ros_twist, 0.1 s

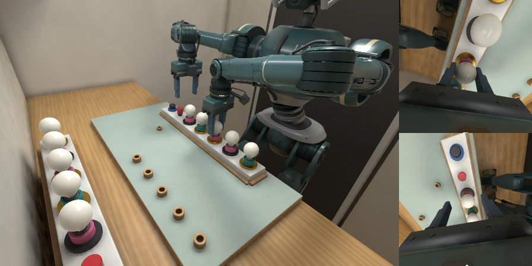R 330 -243 992, 0 0 -100, -100 2 0, 70. L 331 -54 921, 0 0 -100, 99 15 0, 44. Base. Camera 775 403 1287, -54 -66 -52, -80 60 5

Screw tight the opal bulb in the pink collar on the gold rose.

right_twist: {linear: {x: 0.000, y: 0.000, z: 0.000}, angular: {x: 0.00, y: 0.00, z: 0.00}}
right_gripper: {position: 0.070}
left_twist: {linear: {x: -0.004, y: -0.002, z: 0.000}, angular: {x: 0.00, y: 0.00, z: 0.00}}
left_gripper: {position: 0.059}
cmd_vel: {linear: {x: 0.000, y: 0.000}, angular: {z: 0.00}}
